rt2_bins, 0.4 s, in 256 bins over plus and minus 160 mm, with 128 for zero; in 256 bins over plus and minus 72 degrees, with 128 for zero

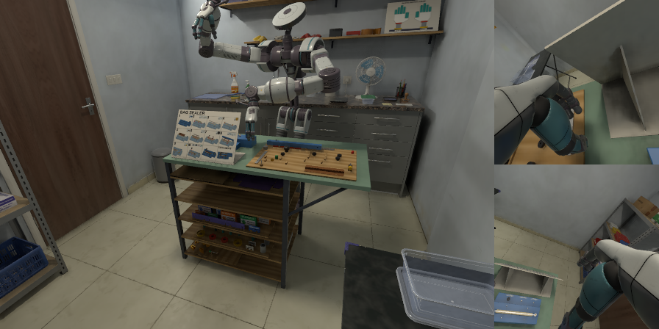R 649 -220 1495, 0 0 -100, 100 0 0, 119, tips 21 -14 152, 30 130 154, 6 130 155. L 718 154 939, -1 1 -100, -79 -62 0, 45, tips 22 -24 154, 34 -90 155, 9 -90 155. Base. Camera 1834 1044 1395, -70 -58 -41, -63 78 -4

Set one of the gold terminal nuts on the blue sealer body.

0 128 128 128 128 128 128 0 128 128 128 128 128 128 128 128 128 144 209 122 128 128 137 174 128 127 128 128 128 128 128 128 128 128 128 128
